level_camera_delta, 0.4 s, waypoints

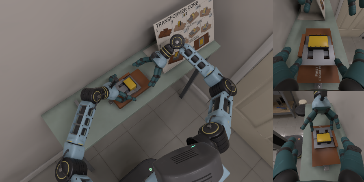R 104 937 543, -63 64 -44, -57 0 82, 112, tips 19 -66 131, 19 66 131, -19 66 131, -19 -66 131. L -1 1004 494, 59 64 49, 64 0 -77, 112, tips 19 91 116, 19 -74 124, -19 -52 130, -19 52 130. Base. Camera 1075, 6 90 43, 100 -7 0

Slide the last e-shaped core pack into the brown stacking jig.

R500500500t500500500i500500500m500500500r500501500 L501500501500500500500t500500500i500495498m500498501r500502501 B500500500
